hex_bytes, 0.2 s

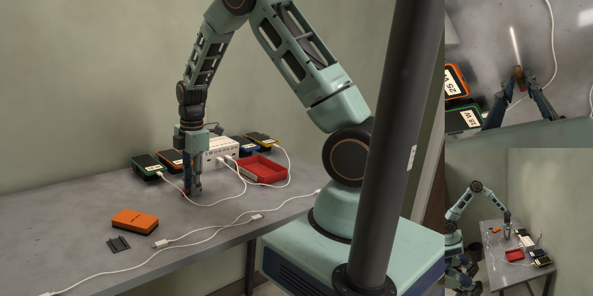R -74 493 961, 0 100 0, 60 0 -80, 27. Base. Camera 1316, 1 36 93, 100 -3 0

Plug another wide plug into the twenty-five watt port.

800800800800800800CDB7C87E4800
